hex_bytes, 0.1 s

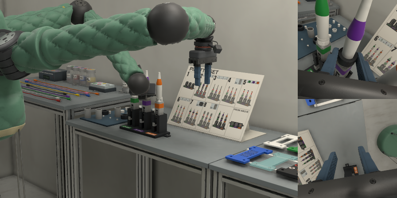R 202 317 1836, 0 100 0, -71 0 -70, 46. L -11 421 2126, 15 37 92, 99 0 -16, 37. Camera 591, 0 20 98, 100 0 0

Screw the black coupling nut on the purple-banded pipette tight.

8027FD8038008007FF9528038028087087FE868B7E
